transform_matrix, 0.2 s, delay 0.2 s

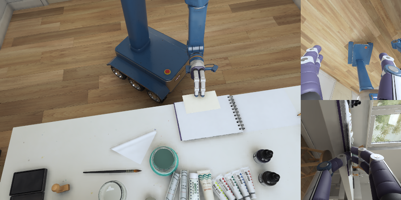R 600 -407 15, 58 -81 -1, 0 -2 100, 0, tips 0 -7 145, 12 6 147, -12 7 146. L 547 225 418, 0 0 -100, 0 -100 0, 126, tips 0 75 145, 12 -74 147, -12 -74 147. Camera 719 -776 661, -35 33 -88, 79 61 -8
right matrix: 0.815 0.001 0.580 0.600 0.580 -0.017 -0.814 -0.407 0.009 1.000 -0.015 0.015; gripper: 0.000; thumb: 0.000 -0.007 0.145; index: 0.012 0.006 0.147; middle: -0.012 0.007 0.146
left matrix: 1.000 0.000 -0.003 0.547 0.000 -1.000 0.000 0.225 -0.003 0.000 -1.000 0.418; gripper: 0.126; thumb: 0.000 0.075 0.145; index: 0.012 -0.074 0.147; middle: -0.012 -0.074 0.147

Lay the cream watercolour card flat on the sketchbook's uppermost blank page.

right matrix: 0.815 0.002 0.580 0.600 0.580 -0.018 -0.815 -0.407 0.009 1.000 -0.016 0.015; gripper: 0.006; thumb: 0.000 -0.013 0.145; index: 0.012 0.012 0.147; middle: -0.012 0.012 0.147
left matrix: 1.000 0.000 -0.001 0.547 0.000 -1.000 0.000 0.225 -0.001 0.000 -1.000 0.418
